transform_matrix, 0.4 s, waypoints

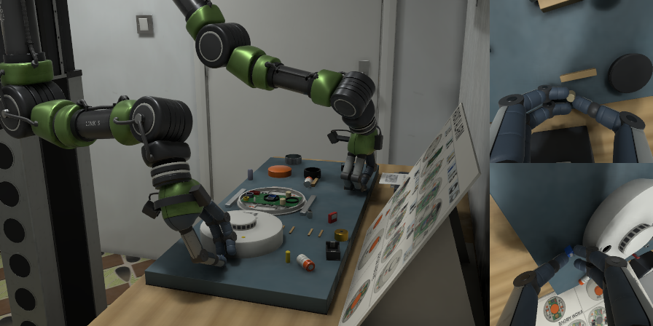R 492 -305 50, 39 33 -86, -1 93 36, 7, tips 0 -13 146, 12 12 147, -12 11 147. L 656 129 27, -4 -4 -100, 32 95 -5, 2, tips 0 10 129, 12 -12 131, -12 -6 129. Base. Camera 798 -1022 431, -33 90 -28, 94 33 -3
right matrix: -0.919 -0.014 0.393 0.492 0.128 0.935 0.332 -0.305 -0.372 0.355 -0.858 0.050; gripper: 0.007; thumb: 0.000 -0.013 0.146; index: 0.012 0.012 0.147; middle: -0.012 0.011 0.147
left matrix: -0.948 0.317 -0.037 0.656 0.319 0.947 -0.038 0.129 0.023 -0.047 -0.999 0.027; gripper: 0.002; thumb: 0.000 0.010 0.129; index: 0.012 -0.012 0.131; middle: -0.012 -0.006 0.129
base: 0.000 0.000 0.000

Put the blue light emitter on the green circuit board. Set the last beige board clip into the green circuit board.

right matrix: -0.919 -0.014 0.393 0.492 0.126 0.936 0.328 -0.304 -0.373 0.351 -0.859 0.048; gripper: 0.000; thumb: 0.000 -0.007 0.143; index: 0.012 0.005 0.145; middle: -0.012 0.005 0.145
left matrix: -0.948 0.317 -0.037 0.656 0.319 0.947 -0.038 0.129 0.023 -0.048 -0.999 0.026; gripper: 0.000; thumb: 0.000 0.007 0.127; index: 0.012 -0.007 0.129
